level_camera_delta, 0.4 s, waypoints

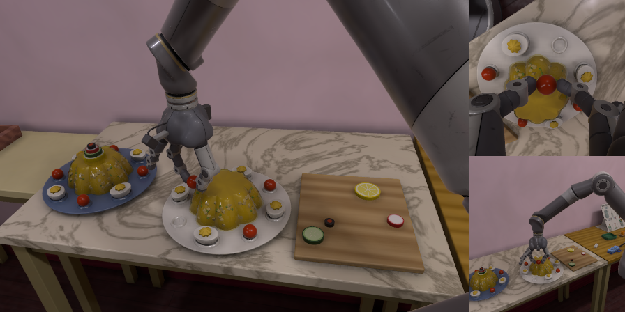R -122 462 656, -2 100 2, -73 -3 68, 27, tips 0 -27 176, 30 111 167, 0 23 178, -30 111 168. Base. Camera 592, -4 53 85, 100 7 0

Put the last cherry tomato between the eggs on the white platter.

R455556491500500501485t500503500i500500500m500496499r500505496 B500500500
